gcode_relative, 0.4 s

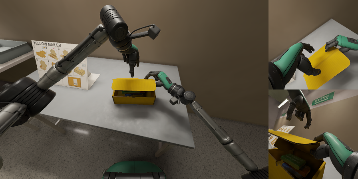R 551 -77 923, 45 74 -50, 59 17 79, 3, tips 13 38 123, 24 57 125, 9 56 124, -10 43 56, -22 42 51. L 521 0 1019, -5 -9 -100, -98 20 3, 76, tips 15 -2 124, 24 -92 126, 6 -92 125, -10 -40 66, -22 -39 60. Base. Head 0 38. Camera 153 0 1267, 68 0 -73, 0 -100 0

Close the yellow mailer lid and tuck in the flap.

T1 G91 G1 X0.0 Y0.0 Z0.0 A0.0 B0.0 C0.0 S0.0
T2 G91 G1 X-16.5 Y-6.7 Z-29.3 A5.0 B3.5 C3.1 S75.8
